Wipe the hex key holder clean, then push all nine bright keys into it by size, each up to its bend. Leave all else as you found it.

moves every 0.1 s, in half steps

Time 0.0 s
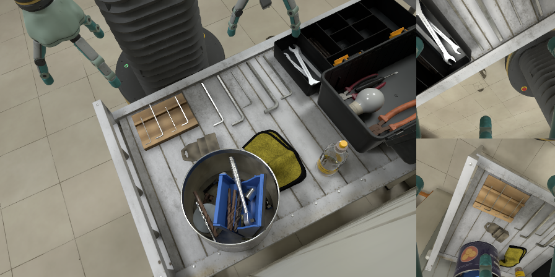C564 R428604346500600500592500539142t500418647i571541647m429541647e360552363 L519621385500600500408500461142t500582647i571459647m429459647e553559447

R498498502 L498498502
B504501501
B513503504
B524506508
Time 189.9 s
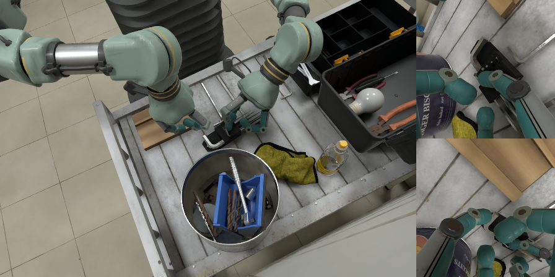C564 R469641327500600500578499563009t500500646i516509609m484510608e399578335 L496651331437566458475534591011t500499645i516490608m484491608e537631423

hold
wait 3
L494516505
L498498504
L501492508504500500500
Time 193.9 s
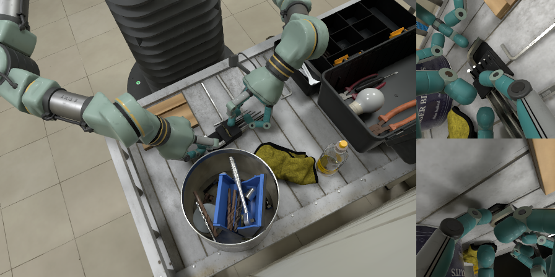C564 R479656319543589514555462574009t500500646i516509609m484510608e390598340 L498651334434562457472534590010t500499645i516490608m484491608e538633428

R513508509 L504534504509500487500
R520500514 L506532501t500506504
R524500518
R532502521t500502500 L508528499
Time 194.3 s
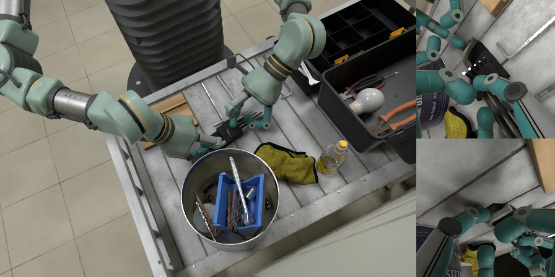C564 R481656320543589513555462574011t500496648i516509609m484510608e391599340 L498652335437566458474533591015t500491641i516490608m484491608e539632427

R534504523t500503500 L506528499504498498500
R532506523 Lt500514509
R528508523t500506498 Lt500516510
Rt500508497 L496522502t500518511
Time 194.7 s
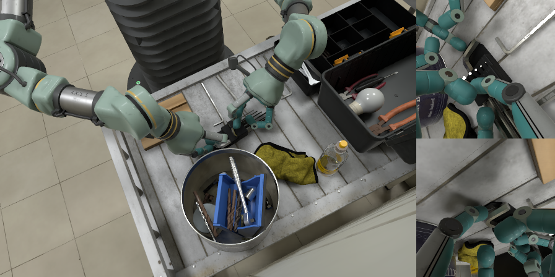C564 R484655321543590512556463574013t500495649i516509609m484510608e393599340 L499653334438566458474533591018t500488639i516490608m484490608e539632427

Rt500509496 Lt500520512
Rt500510495 Lt500521513
Lt500523513
Rt500503498 Lt500525514
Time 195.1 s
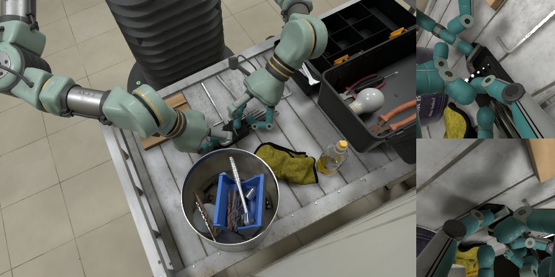C564 R486656324543589514555462575011t500503645i516509609m484510608e395600340 L500653334438566457473534590017t500489639i516490608m484490608e539632427

hold
Lt500527514
Rt500499500 L497512506t500528514
R500498500 L501494506t500530514
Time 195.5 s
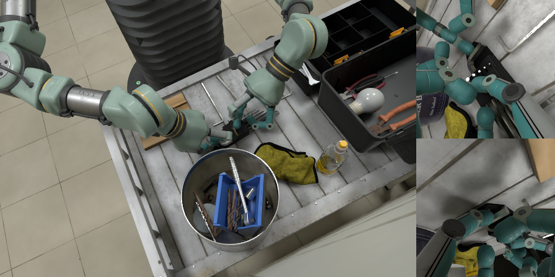C564 R486656324543589514555462574011t500502645i516509609m484510608e395600340 L500652334438566457473534590016t500491641i516490608m484490608e539632427

R500496496t500499501 L505484506t500531514
R499494494t500499501 L507484507t500533513
R499492494t500499501 L511488505t500528510
R500492496t500499501 L514490503504504500500t500523507
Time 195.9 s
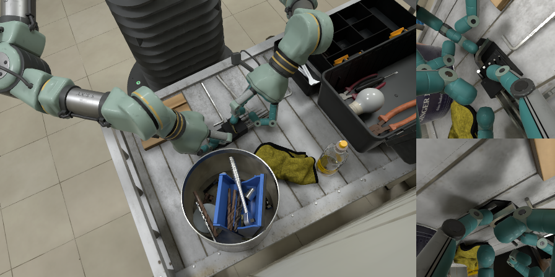C564 R486656323543589514555462574010t500501646i516509609m484510608e395600340 L501649334438566458473532591018t500512652i516490608m484490608e541630426

R500494496 L514494497504506498500t500516505
L514502495504506496500t500510503
L510506495t500505501
L508512499502502498500t500502500
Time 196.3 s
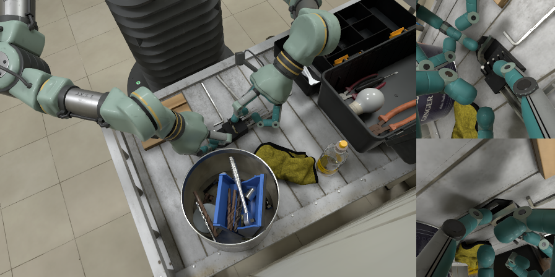C564 R486656322543589514555462574009t500500647i516509609m484510608e395599340 L503648333437567461477531592022t500519654i516490608m484490608e542627424

L506518501t500499500
L506524501t500497499
L504528502t500495498
L504532504t500496498
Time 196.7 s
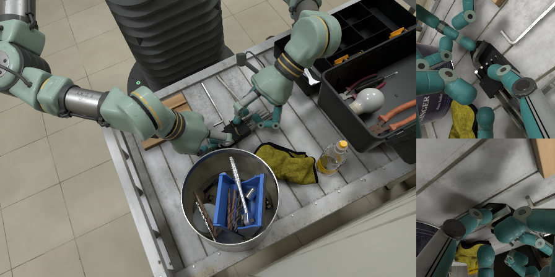C564 R486655322543589514555462574009t500500647i516509609m484510608e395599340 L503649333436567462477531592016t500510650i516490608m484490608e542627424

L502532504t500498500
L504530504t500499500
L504526502t500503502
R502500502 Lt500503502
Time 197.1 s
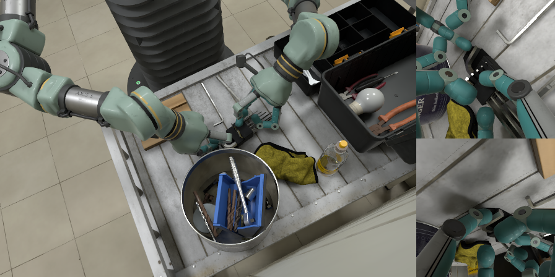C564 R486655322543589514555462574009t500500647i516509609m484510608e395599340 L503651334436567461477532592010t500499645i516490608m484490608e541628425

R506500503
R509498507 Lt500506504
R511498507
R511498507 Lt500509505
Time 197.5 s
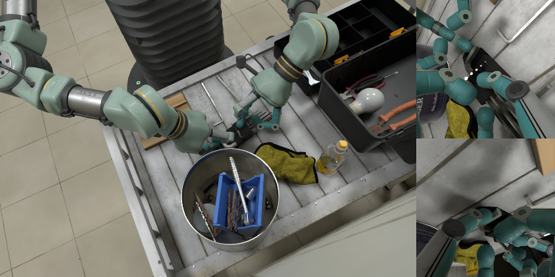C564 R487656323543589514555462574009t500500647i516509609m484510608e396599340 L503652333437567461477532592012t500496644i516490608m484490608e541629425

R509498507 Lt500510506
R507498505 Lt500511507
R507498505 Lt500512507
Rt500501499
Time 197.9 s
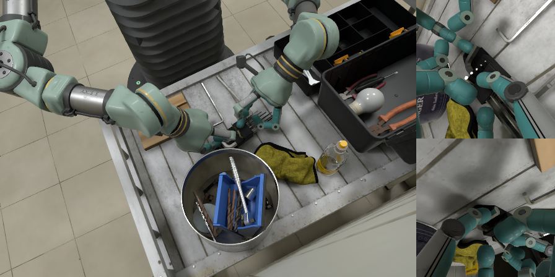C564 R488655323543589514555462574010t500499648i516509609m484510608e397599340 L503651333437567461477532592012t500496645i516490608m484490608e541629425

Lt500513506
Rt500502498
Lt500514507
Rt500503498 L502516502504500498500t500515507
R498498498
R491498493t500504498 Lt500516507
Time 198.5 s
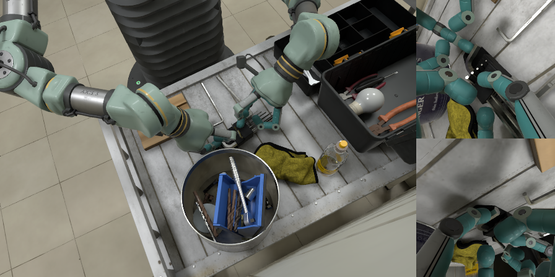C564 R488656323543589514555462574010t500499647i516509609m484510608e397599340 L503651333437567461478532592011t500497645i516490608m484490608e541628424

R493496487
R500498484t500502499 Lt500516508
R508498481t500499501
R512498481 Lt500516508
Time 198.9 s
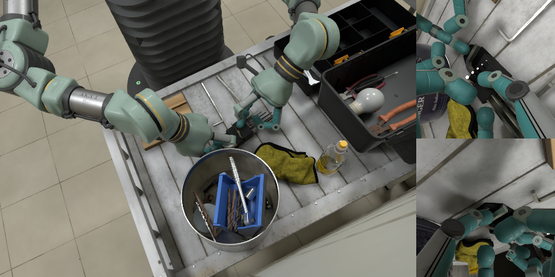C564 R488655320543589514555462574010t500501646i516509609m484510608e398599340 L503651333437567461478532592011t500498645i516490608m484490608e541628424

R511498487 L500518504t500517508
R510498495
R508500503 Lt500518508
R509498505
